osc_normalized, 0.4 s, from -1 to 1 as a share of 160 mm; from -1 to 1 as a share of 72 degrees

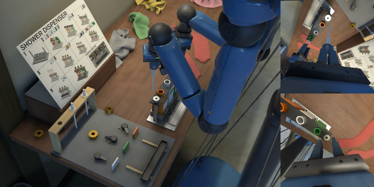R 360 -162 1002, 6 1 -100, 73 -68 3, 32. L 379 50 1110, 23 -36 -91, 85 53 0, 11. Base. Camera -10 925 1910, 32 -63 -71, -89 -46 1

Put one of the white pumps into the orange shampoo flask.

[0.000, 0.000, 0.000, 0.000, 0.000, 0.000, 0.33, -0.130, -0.158, -0.020, 0.004, 0.001, -0.009, 1.00, 0.000, 0.000, 0.000]
